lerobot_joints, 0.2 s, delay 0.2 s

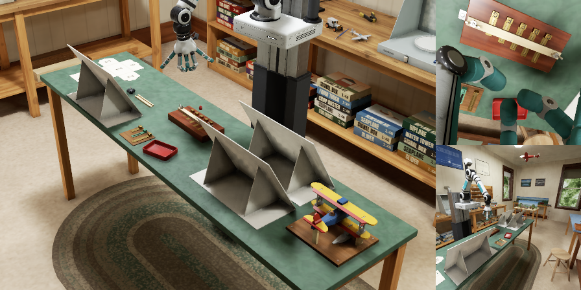R joints 8 28 114 5 44 -62, 505 -50 273, -8 7 -99, 64 77 0, 18, tips 0 -17 133, 111 -36 131, 10 14 132, -10 14 132, -112 -37 130. Torso joints 868. Base. Camera 2156 1726 1395, -61 -59 -53, -70 72 0
{"j1.pos": 8.2, "j2.pos": 27.6, "j3.pos": 114.0, "j4.pos": 4.7, "j5.pos": 43.8, "j6.pos": -61.9, "grip.pos": 12, "thumb_x.pos": 0.0, "thumb_y.pos": -17.4, "thumb_z.pos": 132.5, "index_x.pos": 110.5, "index_y.pos": -35.6, "index_z.pos": 131.4, "middle_x.pos": 9.8, "middle_y.pos": 13.9, "middle_z.pos": 132.4, "ring_x.pos": -9.8, "ring_y.pos": 14.1, "ring_z.pos": 132.5, "little_x.pos": -112.3, "little_y.pos": -36.6, "little_z.pos": 129.7, "t1.pos": 868.1, "forward.pos": 0.0, "left.pos": 0.0, "turn_left.pos": 0.0}

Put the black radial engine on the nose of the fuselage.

{"j1.pos": 12.5, "j2.pos": 30.0, "j3.pos": 113.1, "j4.pos": 3.9, "j5.pos": 42.0, "j6.pos": -62.4, "grip.pos": 12, "thumb_x.pos": 0.0, "thumb_y.pos": -18.2, "thumb_z.pos": 132.7, "index_x.pos": 113.9, "index_y.pos": -36.6, "index_z.pos": 127.9, "middle_x.pos": 10.0, "middle_y.pos": 14.7, "middle_z.pos": 132.6, "ring_x.pos": -10.0, "ring_y.pos": 14.6, "ring_z.pos": 132.6, "little_x.pos": -111.9, "little_y.pos": -36.0, "little_z.pos": 130.2, "t1.pos": 868.0, "forward.pos": 0.0, "left.pos": 0.0, "turn_left.pos": 0.0}
